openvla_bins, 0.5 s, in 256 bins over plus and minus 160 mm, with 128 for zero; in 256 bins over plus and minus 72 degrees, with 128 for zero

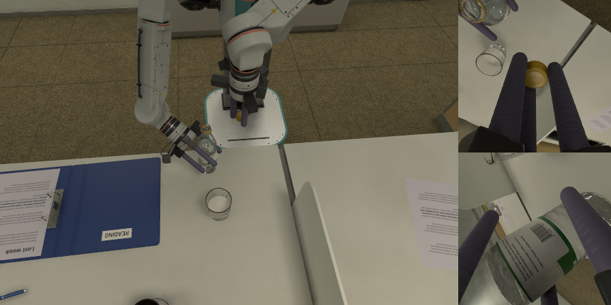R -58 29 915, 74 64 21, -66 62 43, 82. L 34 -97 764, -1 53 85, 71 -59 38, 30. Camera 880, 1 -53 -85

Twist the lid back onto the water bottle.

181 106 146 135 132 128 131 105 118 157 128 119 114 40
